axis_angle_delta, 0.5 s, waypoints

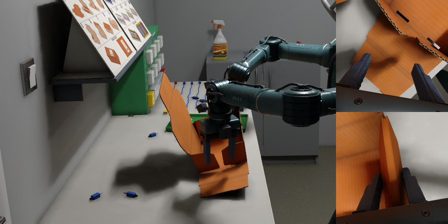R 516 -122 92, 38 2 -93, 5 -100 0, 34. L 502 167 94, 4 -11 -99, -89 -46 2, 68. Base. Camera 454 1658 667, 12 -95 -28, -99 -11 -6

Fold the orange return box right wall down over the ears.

right position: -0.1 5.0 0.8; rotation: -0.05 1.00 0.00 9.8; gripper: 3.6
left position: -0.4 3.1 -1.1; rotation: 0.04 0.09 0.99 22.4; gripper: 8.0
base: 0.0 0.0 0.0
